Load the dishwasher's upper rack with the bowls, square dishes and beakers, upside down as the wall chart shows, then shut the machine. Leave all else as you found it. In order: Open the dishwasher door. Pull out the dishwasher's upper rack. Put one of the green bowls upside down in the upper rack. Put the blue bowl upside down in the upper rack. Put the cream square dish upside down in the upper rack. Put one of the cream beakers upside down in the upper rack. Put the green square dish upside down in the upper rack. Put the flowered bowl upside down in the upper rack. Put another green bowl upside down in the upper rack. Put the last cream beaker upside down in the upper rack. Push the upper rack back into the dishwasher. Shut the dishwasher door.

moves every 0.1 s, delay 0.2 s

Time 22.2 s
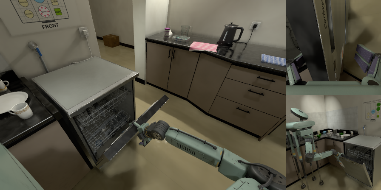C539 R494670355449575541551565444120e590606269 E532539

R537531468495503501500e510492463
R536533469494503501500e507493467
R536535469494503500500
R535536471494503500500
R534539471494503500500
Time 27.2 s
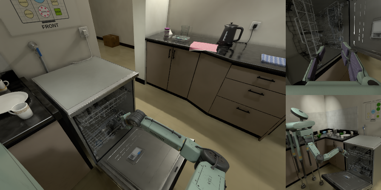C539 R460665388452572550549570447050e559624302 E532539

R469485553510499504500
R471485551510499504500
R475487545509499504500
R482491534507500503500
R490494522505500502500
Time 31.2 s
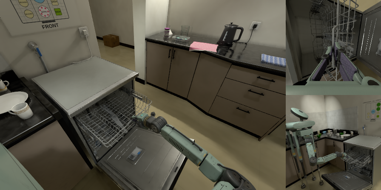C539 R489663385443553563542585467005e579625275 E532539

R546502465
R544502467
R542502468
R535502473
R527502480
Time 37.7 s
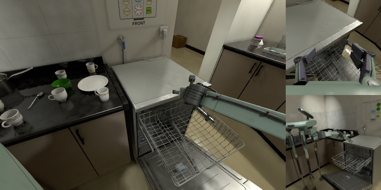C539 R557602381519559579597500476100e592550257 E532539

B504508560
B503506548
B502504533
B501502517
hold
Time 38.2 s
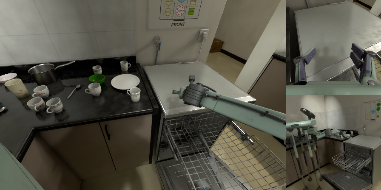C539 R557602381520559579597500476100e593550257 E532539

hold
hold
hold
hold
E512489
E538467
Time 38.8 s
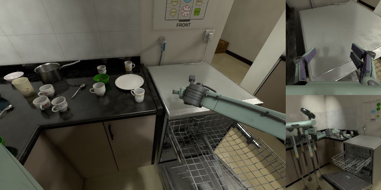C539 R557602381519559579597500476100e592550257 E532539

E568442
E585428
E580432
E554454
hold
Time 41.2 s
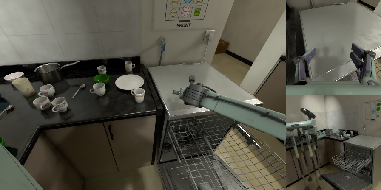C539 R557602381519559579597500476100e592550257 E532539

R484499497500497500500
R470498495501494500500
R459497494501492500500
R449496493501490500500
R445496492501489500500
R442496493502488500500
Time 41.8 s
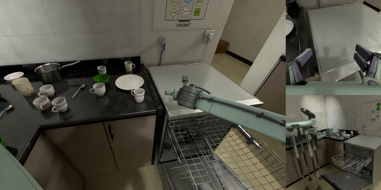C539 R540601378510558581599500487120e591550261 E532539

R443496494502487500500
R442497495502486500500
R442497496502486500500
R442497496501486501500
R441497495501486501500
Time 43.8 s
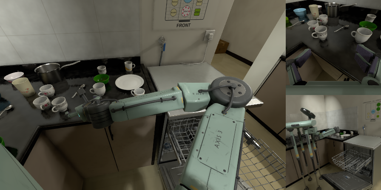C539 R421597346434547558566500575120e551554318 E532539

R454500463501487502500
R455501464501488501500
R454501464501488501500
R454501464501488502500
R453502464500488502500
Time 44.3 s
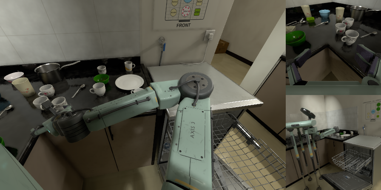C539 R400598329422544545550500587120e531557327 E532539

R454502465500489501500
R454502465500489501500
R458501469501490502500
R463501472500491502500
R473501479500493501500
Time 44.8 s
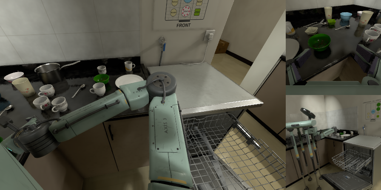C539 R373599309413542527529500596120e507560331 E532539

R483501487500495501500
R492500494
R498500499500500500500
hold
hold
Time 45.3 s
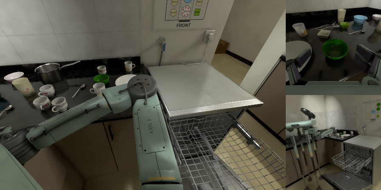C539 R364599302411541520522500598120e498562331 E532539

R497505502
R493510503
R488517505
R484521507
R480520507
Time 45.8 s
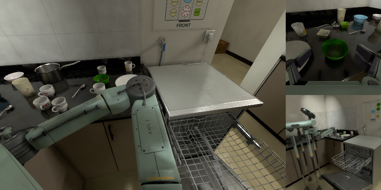C539 R361603303411541520522500598120e496565331 E532539

R479517506
R481511505
R485506504500500500477
R491502502
R496501501
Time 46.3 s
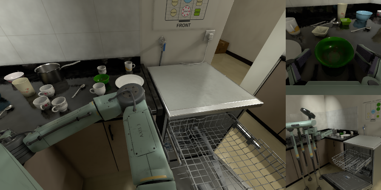C539 R352610306411541520522500598120e487571331 E532539

R498500501
hold
hold
hold
hold
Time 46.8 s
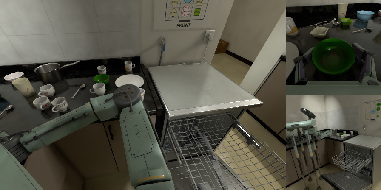C539 R350611307411541520522500598100e486571330 E532539

hold
R500499500
R500498500
R500492500
R500485500
R500478500
R500475499
R500478499
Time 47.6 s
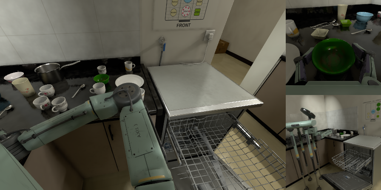C539 R350606307411541520522500598100e487566330 E532539

R500485500
R500492501
R500497500
hold
hold
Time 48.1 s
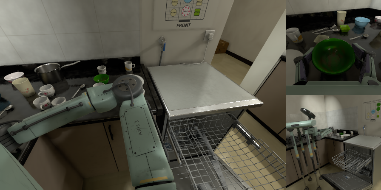C539 R350598307411541520522500598100e487560329 E532539

R506497503500501500500
R513494508
R523489514500503500500
R532485519500504500500
R539481524500505500500
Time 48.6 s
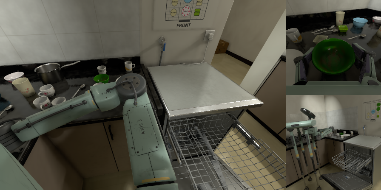C539 R357595311412541523525500597100e493558330 E532539

R544479526500506500500
R546480527500507500500
R547481526499507501500
R548482524496508502500
R550484523495510503500
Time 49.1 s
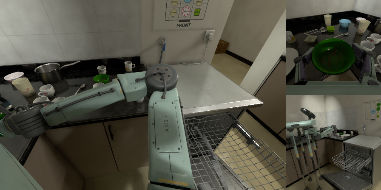C539 R379585323414540531535501594100e518550328 E532539

R552486522493511504500
R552489521492511505500
R552491523490513507500
R550493525488514510500
R548495529485515513500
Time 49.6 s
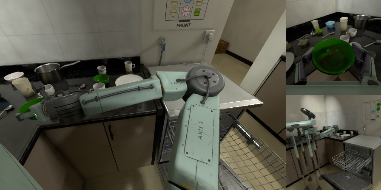C539 R408578335419538544553519582100e546551320 E532539

R548497533482517516500
R547498533480518517500
R547499533480518518500
R548500532480518520500
R549500530481517521500
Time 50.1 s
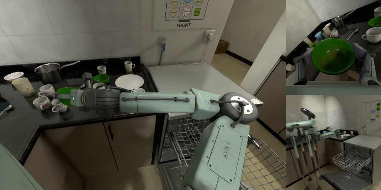C539 R431577351423532556563557554100e568571310 E532539

R550500528481517522500
R550500525482517522500
R552500523482517523500
R554499521483516524500
R555499519483516526500
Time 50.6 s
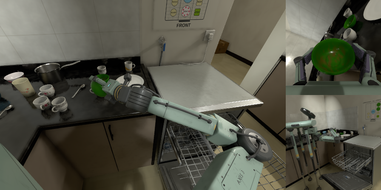C539 R461577366432523570538592507100e580595295 E532539

R556500516483516527500
R555501513483516528500
R557501511483516530500
R557503509484516532500
R556505507486515532500
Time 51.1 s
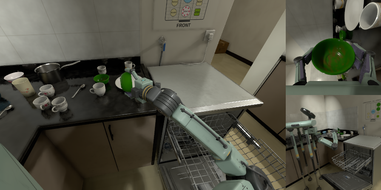C539 R488577373444515581490596475100e582619277 E532539

R556510506487515533500
R554514506489513531500
R554519506490513532500
R551522506491511530500
R551525507492510528500
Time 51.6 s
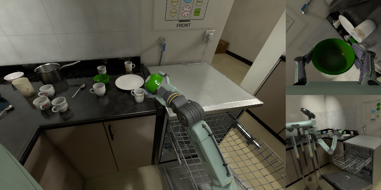C539 R517583376459505591432565466100e570642261 E532539

R550527509494509527500
R548527510496508524500
R548529512496507523500
R544528511497506521500e484511492
R538528509497506518500
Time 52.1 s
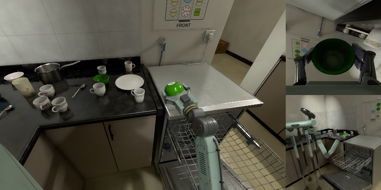C539 R546599381474498596405517474100e555656252 E532539

R526527506498504512500
R516526504499503508500
R508524502
R502520501
R500515500
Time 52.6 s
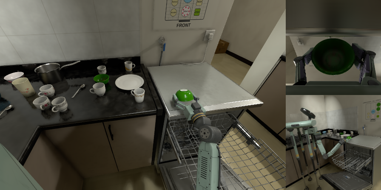C539 R557612384480496598402500480100e547660249 E532539

R500509500499500500500
R500505500
hold
hold
hold
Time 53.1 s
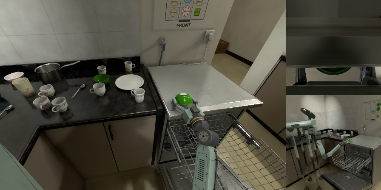C539 R557616383480497598402500480100e544662249 E532539

R499500500500500500520
hold
R500500500
hold
hold
hold
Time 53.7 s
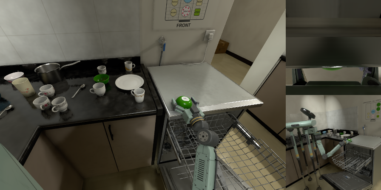C539 R556616383480497598402500480120e543662249 E532539

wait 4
R500498498500500498495
R501494494500500496500
R503488488500500491500
R504482482499501486500e513494492
R504478479499500480500e521490489
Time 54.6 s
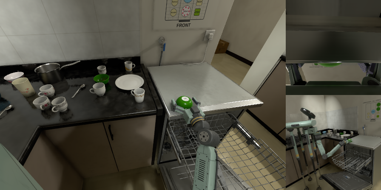C539 R557614382480498598402504480115e545661248 E532539

R504477479499499474500e528486489
R504480481498497467500e536480489
R502485487498495463500e541473490
R501488491497494458500e545467491
R500491494497493456500e544463493
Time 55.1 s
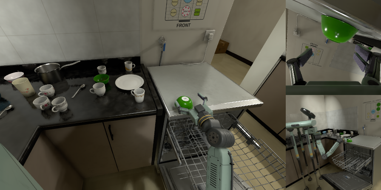C539 R559603372479510597415547477115e560653242 E532539

R500493496497492455500
R500493497497492454500
R500494497496491455500
R500495497496489455500
R499498499496486457500
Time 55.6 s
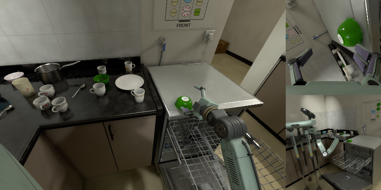C539 R559599369484531594480592466115e581631240 E532539

R498501501495483459500e526450500
R498503502494480460500
R498504503493478461500
R498505504492477461500
R498506504492476460500
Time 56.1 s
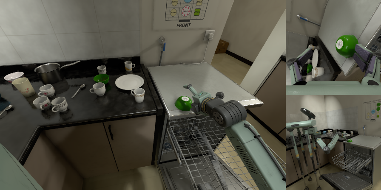C539 R558599369489552584566568467115e594605241 E532539

R499506503492478463500
R499505503493480466500
R499504503494484473500
R499503502496489482500
R500501501498494490500
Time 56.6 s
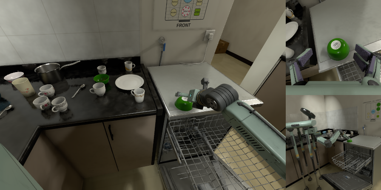C539 R558602371497567574599513492115e598584248 E532539

hold
R500500500500499499500
hold
hold
R500504503e501498503
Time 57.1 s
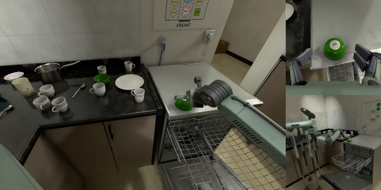C539 R557602371500569572600500500115e598581249 E532539

R501508506
R502514511
R503519514
R502522516
R502521515
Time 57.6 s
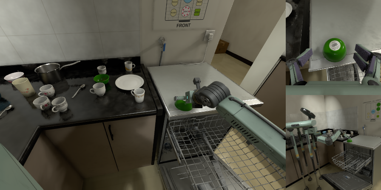C539 R558607375500569572600500500115e598583252 E532539

R501517511
R501513507500500500477
R500508504
R500504502
R500501501
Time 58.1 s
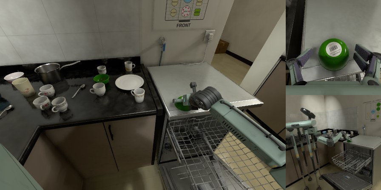C539 R559616381500569572600500500109e597588256 E532539

hold
hold
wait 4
R500499500
R500495500
R500490500
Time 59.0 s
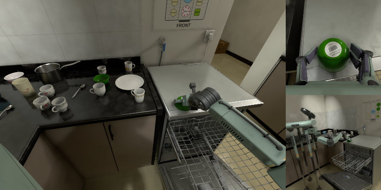C539 R559617381500569572600500500095e597588256 E532539

R500485500
R500483500
R500485500
R500488500
R500494500
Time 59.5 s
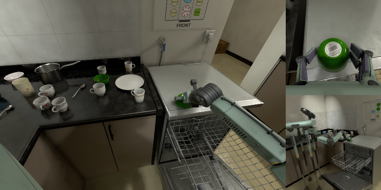C539 R559609381500569572600500500095e597584257 E532539

hold
R500500500
hold
R501500499
R505500495500501500500
R511501489500502500500
R521502479500504500500
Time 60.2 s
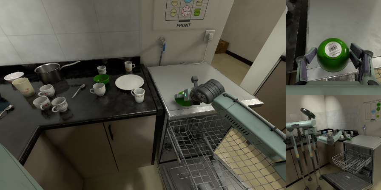C539 R559608381500569572600500500095e597583256 E532539

R529503471500506500500e503502463
R536502465500507500500e501502457
R540503461500508500500e499504451
R542505461500508500500
R541508465499508500500
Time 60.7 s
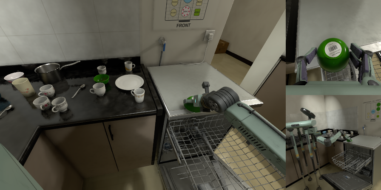C539 R573609367507569572600500490095e598585236 E532539

R543514473499508500500
R542520483500507500500
R544528493500507500500
R544533500500508500500
R545537505500508500500
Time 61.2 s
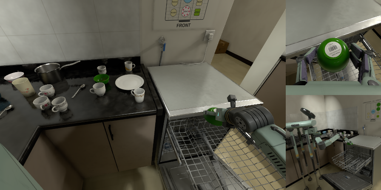C539 R598618352517569570597500475095e595592221 E532539

R544536506500508500500
R545538505499508499500
R544537506500507499500
R544536506500507500500
R544536506500508500500
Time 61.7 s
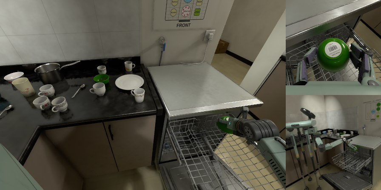C539 R619636355526570567593500464095e593601225 E532539

R541537508500508499500
R535536511500507499500
R526536517500505499500
R515536523500503499500
R504537530
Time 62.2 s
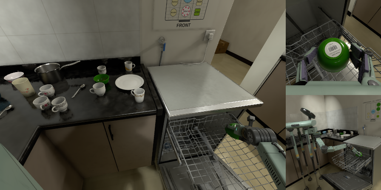C539 R641657360534570563588500452095e593609235 E532539

R496536534
R493535534501501500500
R493533531
R495529523
R496525516
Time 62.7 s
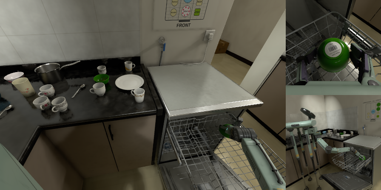C539 R641676376535570562587500450095e589617254 E532539

R497522510
R498519507
R499514503
R499508502
R500504501
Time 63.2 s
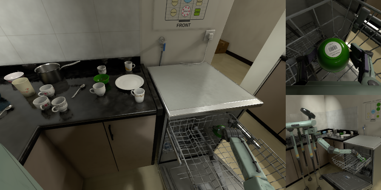C539 R640687381536569563587500450095e586621261 E532539

hold
hold
R500499500
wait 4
R501499500
hold
hold
